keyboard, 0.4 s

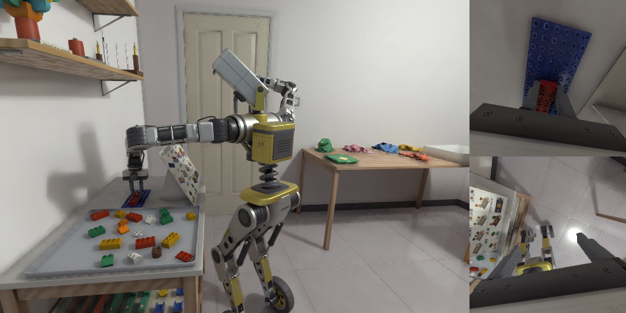R 54 74 1424, 0 100 0, 75 0 66, 110. L -489 470 1060, 0 100 -7, 99 1 15, 30. Base. Camera 503, 0 25 97, 100 -1 0

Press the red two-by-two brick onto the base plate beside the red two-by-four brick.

L> d2 f19 s2 x30
